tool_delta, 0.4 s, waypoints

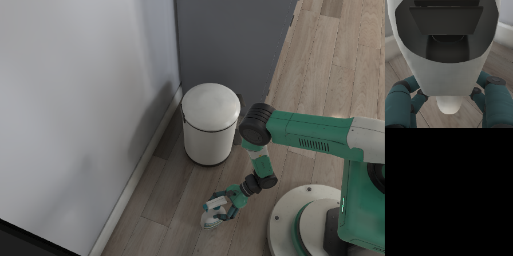R 82 1166 345, -72 60 -34, -43 0 90, 29, tips 19 -21 146, 18 23 146, -18 28 146, -18 -28 146. Camera 1336, -1 84 54, 100 1 0

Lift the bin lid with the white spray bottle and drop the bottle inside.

R507500493500500500485t500529485i500460478m500456478r500542480
